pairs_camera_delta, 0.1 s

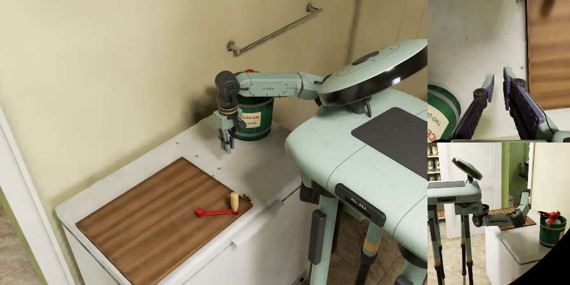R 53 9 1513, 4 78 62, -81 39 -43, 15. Base. Camera 1067, -4 -78 -62

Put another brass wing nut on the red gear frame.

position x=+0 y=+0 z=+0 rotation rx=+0.0 ry=+0.1 rz=+0.0 | base forward=-10 left=+0 turn_left=+0.0
